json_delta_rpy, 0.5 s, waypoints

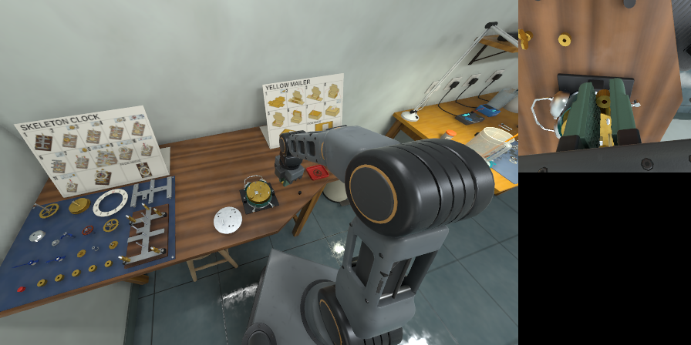R 410 204 101, 0 0 -100, -66 -75 0, 13. Base. Head 17 52. Camera 12 188 643, 59 18 -79, 29 -96 0

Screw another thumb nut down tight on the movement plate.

{"arm": {"position": {"x": -43.3, "y": 47.2, "z": 2.2}, "rotation": {"roll": -0.3, "pitch": 0.0, "yaw": 59.6}, "grip": 0.00}, "base": {"forward": 0.5, "left": 0.0, "turn_left": 0.0}}
